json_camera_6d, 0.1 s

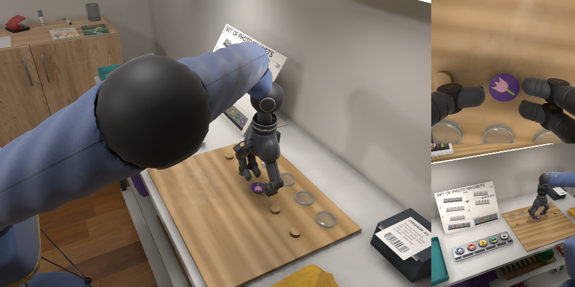R 118 109 943, 0 82 58, -47 -51 72, 39, tips 0 -32 159, 15 30 161, -15 30 160. Base. Camera 672, 0 -82 -57
{"arm": {"position": [0.118, 0.109, 0.943], "rotation": [-0.880, 0.276, -0.386, -0.475, -0.509, 0.718], "gripper": 0.039, "thumb": [0.000, -0.032, 0.159], "index": [0.015, 0.030, 0.161], "middle": [-0.015, 0.030, 0.160]}, "base": [0.000, 0.000, 0.000]}

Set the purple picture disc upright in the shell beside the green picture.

{"arm": {"position": [0.118, 0.115, 0.948], "rotation": [-0.880, 0.276, -0.386, -0.475, -0.509, 0.718], "gripper": 0.039, "thumb": [0.000, -0.032, 0.159], "index": [0.015, 0.030, 0.161], "middle": [-0.015, 0.030, 0.160]}, "base": [0.000, 0.000, 0.000]}
